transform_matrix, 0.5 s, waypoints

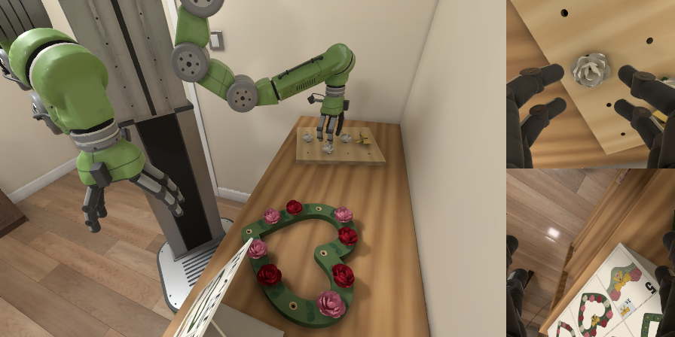R 387 -106 209, 0 0 -100, 31 95 0, 126, tips 18 -74 147, 18 74 147, -18 74 147, -18 -74 147. L 229 534 94, 0 0 -100, -43 90 0, 48, tips 19 32 146, 18 -32 146, -18 -32 147, -18 32 147. Base. Camera 773 -41 512, -73 34 -58, 48 87 -8
right matrix: -0.951 0.310 0.001 0.387 0.310 0.951 0.002 -0.106 0.000 0.003 -1.000 0.209; gripper: 0.126; thumb: 0.018 -0.074 0.147; index: 0.018 0.074 0.147; middle: -0.018 0.074 0.147; ring: -0.018 -0.074 0.147
left matrix: -0.901 -0.433 -0.003 0.229 -0.433 0.901 -0.003 0.534 0.003 -0.001 -1.000 0.094; gripper: 0.048; thumb: 0.019 0.032 0.146; index: 0.018 -0.032 0.146; middle: -0.018 -0.032 0.147; ring: -0.018 0.032 0.147
base: 0.000 0.000 0.000

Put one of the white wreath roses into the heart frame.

right matrix: -0.955 0.296 0.005 0.387 0.296 0.955 0.003 -0.107 -0.004 0.004 -1.000 0.209
left matrix: -0.901 -0.433 -0.001 0.232 -0.433 0.901 -0.001 0.535 0.001 0.000 -1.000 0.048; middle: -0.018 -0.033 0.146; ring: -0.018 0.033 0.147
